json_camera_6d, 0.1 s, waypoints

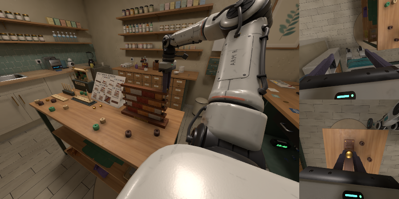R 102 -63 622, 0 88 48, -56 40 -72, 29. L -299 47 -12, 0 88 48, 46 -43 78, 128. Base. Head -63 29. Camera 527, 0 -88 -48
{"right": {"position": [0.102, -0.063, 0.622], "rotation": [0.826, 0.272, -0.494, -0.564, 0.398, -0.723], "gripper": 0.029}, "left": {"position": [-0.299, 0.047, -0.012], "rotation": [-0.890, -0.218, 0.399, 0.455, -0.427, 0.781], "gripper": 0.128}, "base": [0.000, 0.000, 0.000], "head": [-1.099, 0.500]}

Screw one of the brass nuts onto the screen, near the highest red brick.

{"right": {"position": [0.103, -0.063, 0.621], "rotation": [0.829, 0.269, -0.491, -0.560, 0.400, -0.726], "gripper": 0.040}, "left": {"position": [-0.299, 0.047, -0.012], "rotation": [-0.890, -0.219, 0.399, 0.455, -0.427, 0.782], "gripper": 0.128}, "base": [0.001, 0.000, 0.000], "head": [-1.093, 0.501]}
